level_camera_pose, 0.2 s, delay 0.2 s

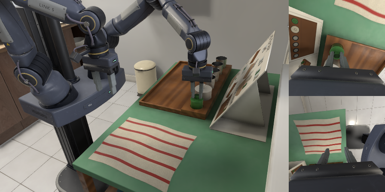R -164 352 660, -1 100 0, -87 0 50, 49. L 166 488 791, 0 100 0, -94 0 33, 18. Base. Camera 571, -5 51 86, 99 10 0
R459588415499600500413500550049 L542622448500600500406500533018 B500500500

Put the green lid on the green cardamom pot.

R461590413 L542623448501600500406500533032
